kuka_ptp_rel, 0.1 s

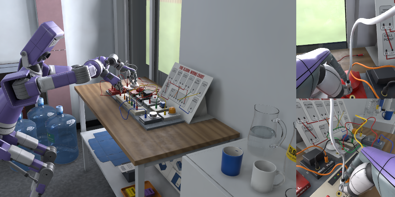R joints 137 1 -99 79 57 -93 144, 648 73 906, 42 27 -87, 55 -83 1, 0, tips 15 37 125, 16 58 125, 6 45 64, -10 43 56. L joints 107 31 -45 68 48 -69 58, 760 190 906, 21 -46 -86, -92 -40 -1, 0, tips 15 -37 124, 16 -58 126, 7 -45 64, -10 -43 56. Torso joints 267. Base. Camera 428 -1777 1552, 20 91 -36, 98 -22 1

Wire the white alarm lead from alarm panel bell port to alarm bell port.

R: PTP_REL {A1 -0.05, A2 0.22, A3 0.08, A4 0.28, A5 -0.08, A6 0.09, A7 0.20}
